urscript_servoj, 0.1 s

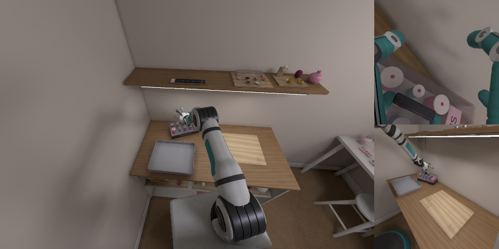R joints -2 71 70 -12 -17 116, 896 45 982, 82 9 -57, -6 -97 -24, 126, tips 0 -72 147, 67 -22 147, 41 57 147, -44 56 146, -68 -20 146. Torso joints 876. Base. Camera 23 172 1822, 67 -13 -73, -19 -98 0
servoj([-0.0333, 1.2429, 1.2268, -0.2163, -0.2984, 2.0301])
rq_move(51)
set_thumb([0.000, -0.072, 0.147])
set_index([0.067, -0.022, 0.147])
set_middle([0.041, 0.057, 0.147])
set_ring([-0.044, 0.056, 0.146])
set_little([-0.068, -0.020, 0.146])
set_torso([0.876])
set_base([0.000, 0.000, 0.0000])

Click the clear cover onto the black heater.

servoj([-0.0332, 1.2382, 1.2232, -0.2201, -0.2971, 2.0336])
rq_move(72)
set_thumb([0.000, -0.074, 0.147])
set_index([0.069, -0.022, 0.147])
set_middle([0.042, 0.058, 0.147])
set_ring([-0.043, 0.025, 0.145])
set_little([-0.050, 0.007, 0.144])
set_base([0.000, 0.000, 0.0001])
